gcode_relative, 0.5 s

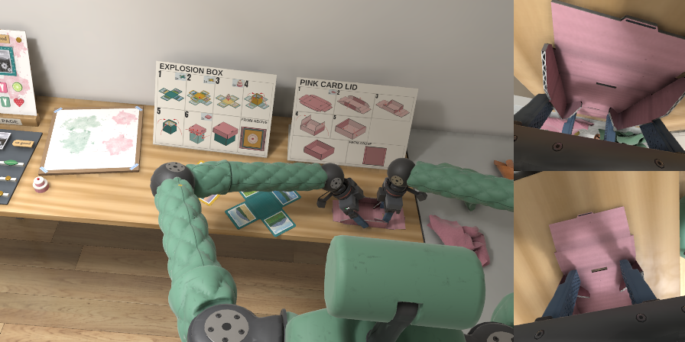R 739 -241 19, 0 0 -100, -100 5 0, 55. L 743 -171 16, -3 -67 -74, 100 -4 0, 100. Base. Camera -249 225 1314, 66 -2 -75, 4 -100 6

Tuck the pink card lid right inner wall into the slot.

T1 G91 G1 X-4.0 Y-55.3 Z0.5 A0.2 B-0.1 C0.0 S94.9
T2 G91 G1 X-0.4 Y-0.7 Z0.2 A0.0 B0.0 C0.0 S96.0
